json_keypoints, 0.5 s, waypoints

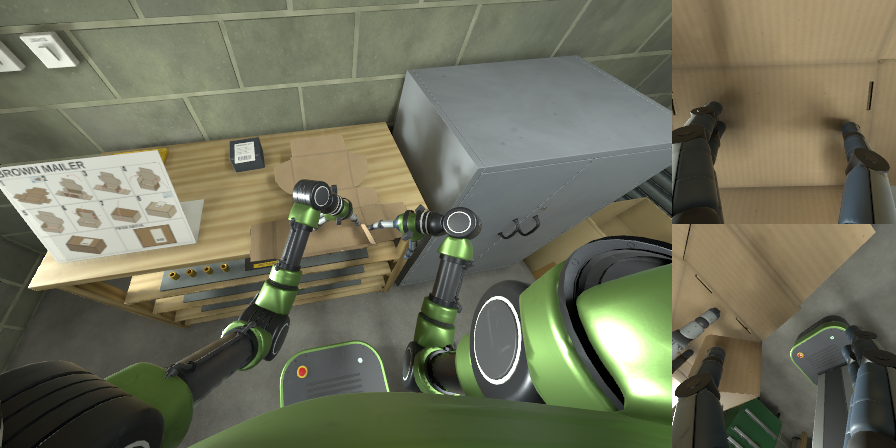R 431 -243 42, 18 28 -94, -58 -74 -33, 126, tips 0 -76 145, 12 74 147, -12 73 147. L 539 -89 18, 23 0 -97, -10 -99 -2, 126, tips 0 75 146, 12 -74 147, -12 -73 147. Base. Head -10 57. Camera 99 -13 694, 54 -9 -84, -17 -99 0
{"right": {"points": [409.5, -277.0, 155.4, 474.0, -189.2, 66.7, 388.6, -297.3, 18.0], "thumb": [0.0, -75.7, 145.2], "index": [11.5, 73.7, 146.7], "middle": [-11.5, 73.4, 147.0]}, "left": {"points": [511.1, -89.3, 134.9, 531.2, -162.1, 16.4, 546.1, -16.8, 19.7], "thumb": [0.0, 74.9, 146.0], "index": [11.5, -74.1, 146.6], "middle": [-11.5, -73.3, 146.8]}, "base": [0.0, 0.0, 0.000], "head": [-0.171, 0.989]}

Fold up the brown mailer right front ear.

{"right": {"points": [385.0, -215.6, 152.5, 441.5, -142.8, 46.5, 364.7, -264.7, 22.4], "thumb": [0.0, -76.5, 145.0], "index": [11.5, 73.6, 146.8], "middle": [-11.5, 73.7, 146.9]}, "left": {"points": [510.8, -88.3, 124.2, 530.5, -156.3, 5.6, 544.9, -20.3, 8.9], "thumb": [0.0, 65.2, 149.4], "index": [11.5, -74.0, 146.6], "middle": [-11.5, -52.3, 152.8]}, "base": [0.0, 0.1, 0.000]}
